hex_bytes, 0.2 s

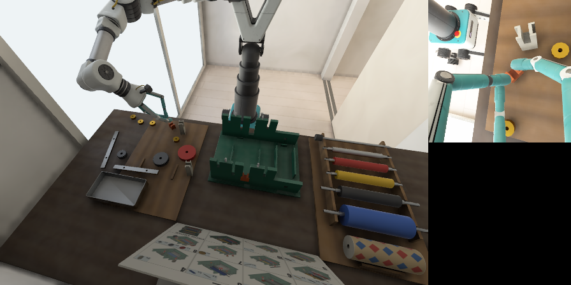R -216 567 618, 52 82 23, -50 51 -70, 27, tips 0 11 189, 21 12 200, -21 12 200. Base. Camera 644, -3 77 63, 100 4 0

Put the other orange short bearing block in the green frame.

8198487F558D70D919BAA80070D81F87083E80179783F801800800800
